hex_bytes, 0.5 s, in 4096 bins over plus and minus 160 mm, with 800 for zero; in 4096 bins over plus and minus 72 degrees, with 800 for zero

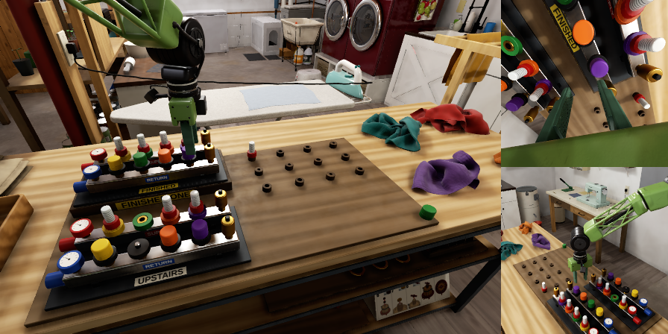R -146 345 559, 0 100 -1, -5 1 100, 43. Base. Camera 1367, 0 59 81, 100 0 0

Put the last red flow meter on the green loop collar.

3FEBD48607F9810428957800800800
